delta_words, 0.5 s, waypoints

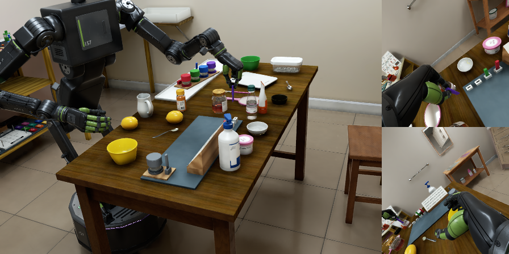R -377 602 1343, 88 26 40, 41 1 -91, 66, tips 15 6 124, 21 87 125, 4 87 125, -12 87 122, -27 88 110. L 128 599 1551, 0 100 1, -90 0 44, 0, tips 15 -36 124, 16 -54 126, 7 -45 62, -10 -42 56, -22 -42 51. Base. Camera 1514, -4 45 89, 100 9 0

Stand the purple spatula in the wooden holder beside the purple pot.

R away 1 tipaway 0 open 1t500501500m500501500r500500500l500501500 L right 27 up 4 away 196 tipnear 1 cw 3t502486495i503514495m500500500r500500500l500500500 B500500500
